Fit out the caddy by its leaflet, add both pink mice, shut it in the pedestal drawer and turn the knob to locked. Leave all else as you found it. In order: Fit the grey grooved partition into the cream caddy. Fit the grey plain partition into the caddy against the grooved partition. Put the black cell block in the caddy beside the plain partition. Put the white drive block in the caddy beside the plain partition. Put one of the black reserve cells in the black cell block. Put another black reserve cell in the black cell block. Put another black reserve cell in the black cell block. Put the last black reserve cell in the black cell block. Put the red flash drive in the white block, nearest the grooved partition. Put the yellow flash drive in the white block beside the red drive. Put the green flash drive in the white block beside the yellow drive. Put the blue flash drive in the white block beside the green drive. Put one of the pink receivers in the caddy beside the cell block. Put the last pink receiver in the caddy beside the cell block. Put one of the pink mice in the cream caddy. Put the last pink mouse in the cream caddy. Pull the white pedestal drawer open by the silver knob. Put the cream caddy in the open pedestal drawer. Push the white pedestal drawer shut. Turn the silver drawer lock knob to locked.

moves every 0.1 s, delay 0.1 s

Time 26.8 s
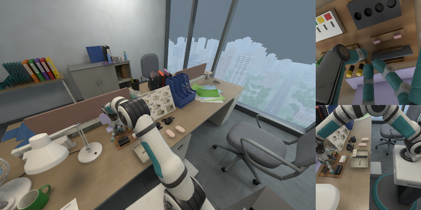C537 R423677397514598512427502568015t500484646i613464629m509512646r491512647l388464630e480567324

R475518510504516500500
R490521504502507500500
R500513501
R502503500500500501500
hold
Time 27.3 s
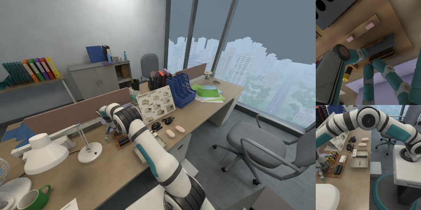C537 R414685401517598513442499582015t500484646i613464629m509512646r491512647l388464630e471581329

hold
R501505500
R501510499
R500512499
R500510499
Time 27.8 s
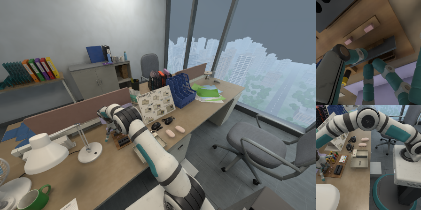C537 R414688401516598513442499582015t500484646i613464629m509512646r491512647l388464630e471582329

R501506500
hold
hold
hold
Rt500503500m498498500r502497500
Rt500504500m497496500r503496500
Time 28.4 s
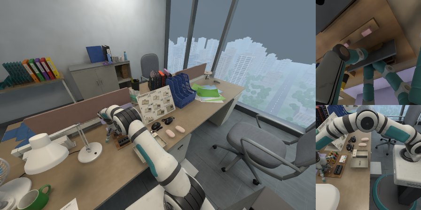C537 R414691401516598513442499582015t500484646i613464629m509512646r491512647l388464630e470584330

Rt500504500r503496500
Rt500504500m497496500r503495500
Rt500504500m497496500r504495500
Rt500504500m496495501r505494502
Rm495494501
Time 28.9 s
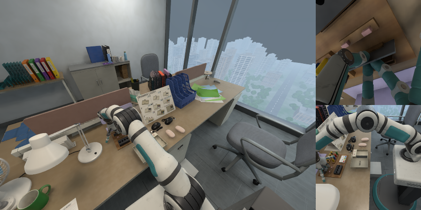C537 R414691401516598513442499582004t500490647i613464629m507508648r494507648l388464630e470583330

Rt500503498i499500501m496497496r504496495
Rt500504497i496501504m496496494r505495493l503501503
Ri494502505l505501504
Ri494502505l506502505
Rt500503498i495501504l505501504
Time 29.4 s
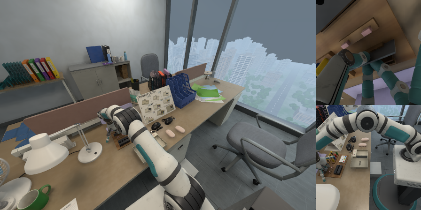C537 R414691401516598513442499582002t500491646i609465633m507507647r494506648l391465633e470583330

Ri494502505l506502504
Ri494502505l506502504
Ri496501503
R501493499i499500500l505502503
R501482499i502499499
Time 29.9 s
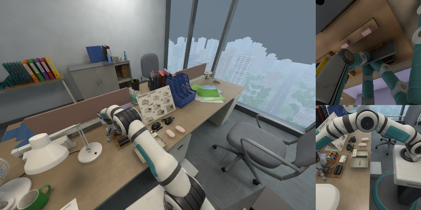C537 R414690401516598513442499582002t500491646i601467639m507507647r494506648l399467638e470583330

R503470499i500500499l503501502
R505460499i497501502
R515461496i497501502
R532473491i496501502
R544485488500499500500
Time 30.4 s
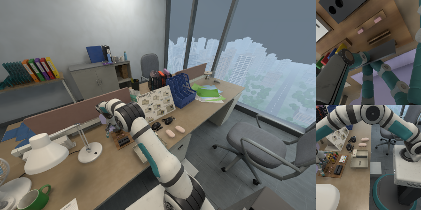C537 R421673399516598514442498581002t500491646i599468640m507507647r494506648l402469641e477570325

R549493487500498500500
R551498486
R551499486499498500500
R551499486
R551499486500499499500
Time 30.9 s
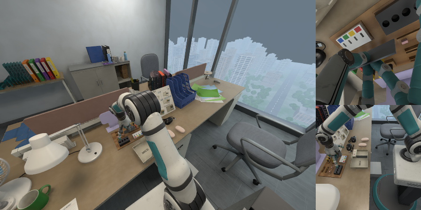C537 R448671392515598514439498579002t500491646i597468641m507507647r494506648l403469641e493554317

R551500486500498499500
R551499486
R551499486500499500500
R551499485500498499500
R552499485
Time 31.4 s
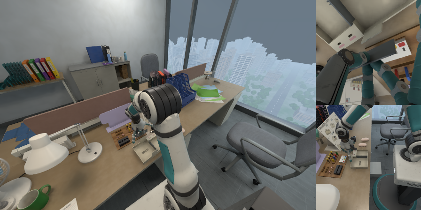C537 R472671385515598515437498578002t500491646i597468641m507507647r494506648l403469641e504546310

R551500486499499500500
R549504487499499500500
R546510487500498499500
R535517490
R519522495
